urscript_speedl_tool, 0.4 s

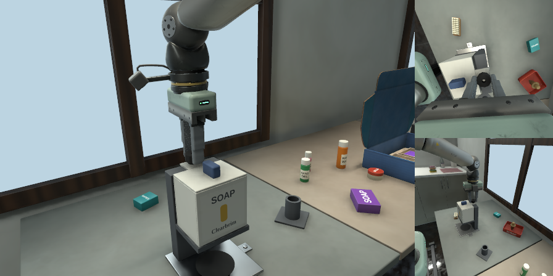R -34 194 495, 0 100 0, -46 0 89, 31. Camera 413, -1 31 95, 100 4 0

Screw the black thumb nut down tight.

speedl(in_tool([0.000, 0.001, 0.001, 0.00, -0.01, 1.73]), a=5)
rq_move(254)
